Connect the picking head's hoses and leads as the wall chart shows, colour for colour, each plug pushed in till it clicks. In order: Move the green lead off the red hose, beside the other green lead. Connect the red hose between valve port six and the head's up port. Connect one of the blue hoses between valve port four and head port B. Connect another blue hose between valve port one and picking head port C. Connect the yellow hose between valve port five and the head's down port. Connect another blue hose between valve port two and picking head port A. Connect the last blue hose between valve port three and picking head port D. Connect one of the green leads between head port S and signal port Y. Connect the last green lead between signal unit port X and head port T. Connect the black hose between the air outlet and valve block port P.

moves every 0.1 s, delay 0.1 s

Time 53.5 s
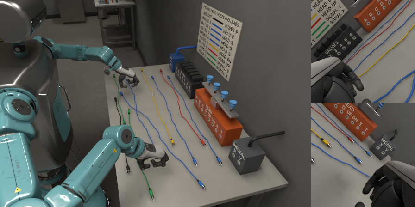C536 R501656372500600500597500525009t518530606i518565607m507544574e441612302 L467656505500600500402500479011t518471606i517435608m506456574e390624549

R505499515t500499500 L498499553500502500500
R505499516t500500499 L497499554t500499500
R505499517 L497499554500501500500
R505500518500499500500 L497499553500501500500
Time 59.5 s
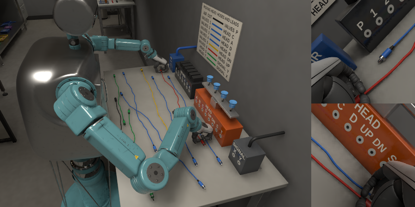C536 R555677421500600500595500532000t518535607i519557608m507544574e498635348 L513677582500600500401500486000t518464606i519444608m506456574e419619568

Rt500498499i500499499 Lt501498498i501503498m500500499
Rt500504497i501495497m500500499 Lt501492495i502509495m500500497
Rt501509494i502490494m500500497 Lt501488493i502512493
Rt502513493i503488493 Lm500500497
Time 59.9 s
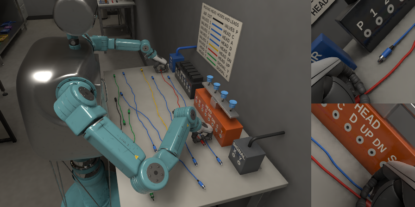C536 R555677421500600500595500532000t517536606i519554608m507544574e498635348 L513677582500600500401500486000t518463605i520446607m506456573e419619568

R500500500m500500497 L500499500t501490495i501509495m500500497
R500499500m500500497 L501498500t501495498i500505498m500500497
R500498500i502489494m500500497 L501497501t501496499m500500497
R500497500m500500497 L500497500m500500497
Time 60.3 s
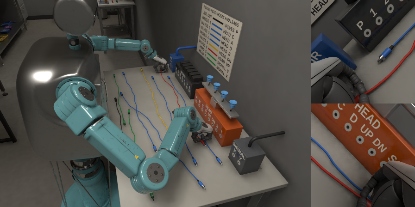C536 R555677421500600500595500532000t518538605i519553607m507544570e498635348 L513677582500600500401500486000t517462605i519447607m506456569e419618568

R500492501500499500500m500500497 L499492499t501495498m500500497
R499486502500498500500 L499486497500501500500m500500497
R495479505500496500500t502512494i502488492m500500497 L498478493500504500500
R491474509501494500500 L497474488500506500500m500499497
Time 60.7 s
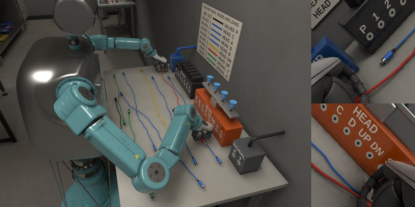C536 R555674422500600500594500533000t518538605i520552608m507544566e499634348 L513674582500600500401500486000t517463606i519447607m507456565e418617568

R490473511500493500500e508489501 L496474486500507500500
R490477511500493500500m500501498e508489502 L495478485499507500500
R493487507500495501500 L497486491499505500500
R497496503 L499495496
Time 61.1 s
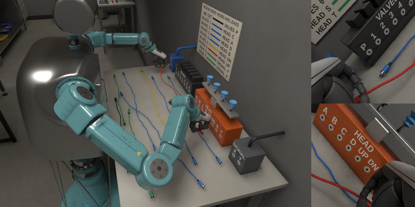C536 R551663426500600500591500542000t518538605i519552608m507544564e502630348 L512664576500600500400500495000t517463606i519447607m507455563e416612570

hold
hold
hold
R499499502500495500500 L502499491500505500500
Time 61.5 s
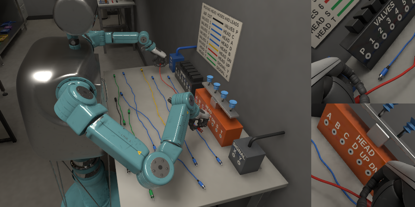C536 R550662427499600500590500544000t518538605i519552608m507545562e503630349 L511662575500600499400500497000t517463606i519447607m507455563e416612570

R499499504501490499500 L505499480500510499500
R499499506501486499500 L508499471500514499500
R499500507502484500500 L509499466499516499500
R499499508502482500500 L510499465499517499500
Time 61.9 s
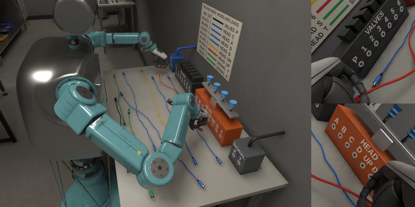C536 R550662428500600501584499554000t518538605i519552608m507545562e502629348 L513662568501600499400501509000t517463606i519447607m507455563e417613570

R499499507502482499500 L510499464499518499500
R499499507502482499500 L510499464499518499500
R499500507501482499500 L510499464499518499500
R500500507501482499500 L511500464499517499500
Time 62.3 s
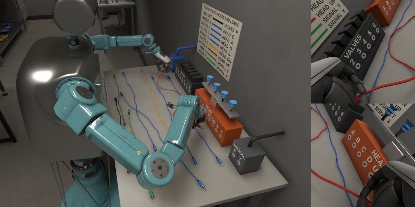C536 R549662431500600504567497574000t518538605i519552608m507545562e503628347 L517661553502600498406503534000t517463606i519447607m507455563e423618568

R500500508502482500500 L511500465499517499500
R500500508502482500500 L511500465499518499500
R500500508502482499500 L511500464499518499500
R500500508502482499500 L512500464499517499500e525506489
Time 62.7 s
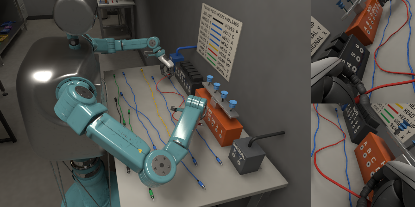C536 R549662435500600505546495589000t518538605i519552608m507545562e504627348 L522661538503600496418505557000t517463606i519447607m507455563e432623564

R501501508501482499500 L512501465499517499500
R502502508501482499500 L513502465499518498500
R502502509501482500500 L514503465499518498500
R504503509501483500500 L515503466499517499500
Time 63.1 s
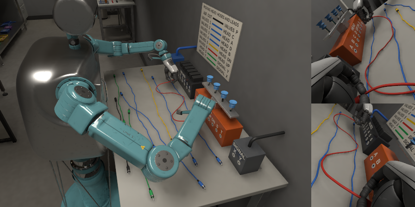C536 R549662438500600507521493598000t518538605i519552608m507545562e506626353 L527662523503600494435507576000t517463606i519447607m507455563e443626559

R505505508501483499500 L515504467499517499500t501493497i501507497
R507506508501485499500 L516505470499515499500t501492496i501508496
R508507508501487499500 L516507476500512499500t502490495i502509495
R509508507501491500500 L515508485500508499500t502489494i502510493
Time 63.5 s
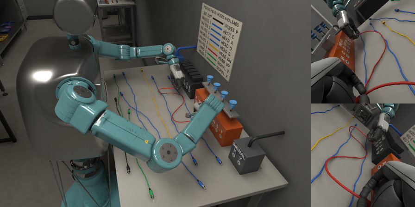C536 R551664442498600509497491600000t518538605i519552608m507545562e509626361 L534664509503600492456509589000t517462606i519447608m507455563e456628550

R510508505500495500500 L512509492500505500500t502488494i503511493
L508505497t502488493i503512492
R502502500500499499500 Lt501489494i502511493
L500500500500500499500t501493497i501507496
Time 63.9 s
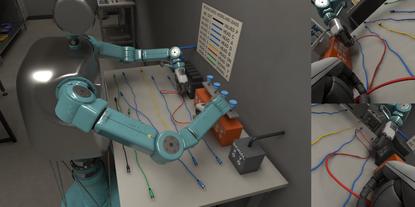C536 R555667444497600509488490599000t518538605i519552608m507545562e511626367 L539667505503600491464509593000t517462605i519448608m507455562e463628544

Lt501495498i501506497
hold
hold
R502500501499498501500 L501501500500499498500t501494497
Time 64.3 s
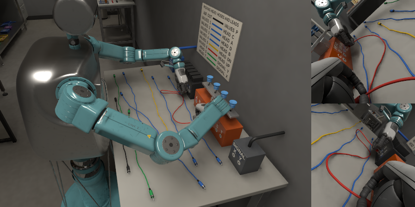C536 R555667444498600510487490599000t518538605i519552608m507545562e511626367 L539667505503600491464509593000t517462606i519447608m507455562e463628544

R503501502499496502500 L502501500501498496500
R504500503 L503501501
R505500502500499501500 L504500501
R505500501 L504500501
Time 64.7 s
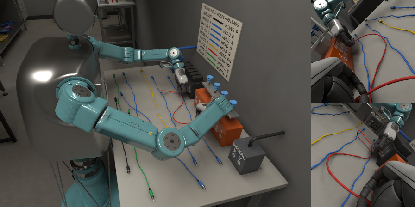C536 R556667444496600509484491598000t518538605i519552608m507545562e512625370 L540667505507599492462510592000t517462606i519447608m507455562e461629544

R504500501 L504500501
R504499501 L504500501
R504499501 L504500501
R503500501 L503500501
